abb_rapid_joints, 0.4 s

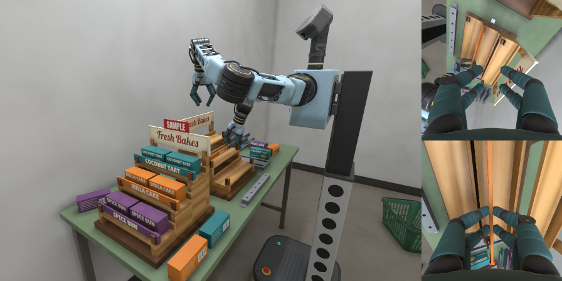R joints 92 -8 -107 93 71 -78 105, 392 121 172, 34 -1 -94, 94 0 34, 0, tips 19 -9 130, 19 7 129, -19 8 129, -19 -9 129. L joints 102 69 -77 106 108 -100 -117, 444 280 408, 9 -22 -97, 93 38 0, 28, tips 19 22 131, 19 -22 131, -19 -22 131, -19 22 131. Torso joints 764. Base. Camera -95 1050 532, 52 -80 -31, -84 -55 0
T_ROB_R: MoveAbsJ [91.6,-8.0,-106.6,92.5,70.9,-77.9,105.4], vmax, fine, tool0;
T_ROB_R: g_MoveTo 0.3;
T_ROB_R: Set_thumb [18.8,-9.3,129.9];
T_ROB_R: Set_index [18.6,7.2,129.3];
T_ROB_R: Set_middle [-18.6,7.6,129.3];
T_ROB_R: Set_ring [-18.6,-8.9,129.3];
T_ROB_L: MoveAbsJ [102.4,69.4,-76.6,106.1,108.4,-100.2,-116.5], vmax, fine, tool0;
T_ROB_L: g_MoveTo 27.7;
T_ROB_L: Set_thumb [18.5,22.0,131.1];
T_ROB_L: Set_index [18.6,-21.8,131.4];
T_ROB_L: Set_middle [-18.6,-22.1,130.9];
T_ROB_L: Set_ring [-18.6,22.1,130.8];
Set_torso [763.9];
Set_base [0.0,0.0,0.0];

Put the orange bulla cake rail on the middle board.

T_ROB_R: MoveAbsJ [91.7,-7.6,-106.6,92.9,70.8,-77.9,105.5], vmax, fine, tool0;
T_ROB_R: g_MoveTo 0.0;
T_ROB_R: Set_thumb [18.8,3.0,124.4];
T_ROB_R: Set_index [18.6,-12.5,118.4];
T_ROB_R: Set_middle [-18.6,-11.4,119.2];
T_ROB_R: Set_ring [-18.6,11.5,118.5];
T_ROB_L: g_MoveTo 27.1;
T_ROB_L: Set_thumb [18.5,21.6,130.7];
T_ROB_L: Set_index [18.6,-21.7,131.4];
T_ROB_L: Set_middle [-18.6,-21.5,131.0];
T_ROB_L: Set_ring [-18.6,21.8,130.7];
Set_base [0.1,0.1,0.0];
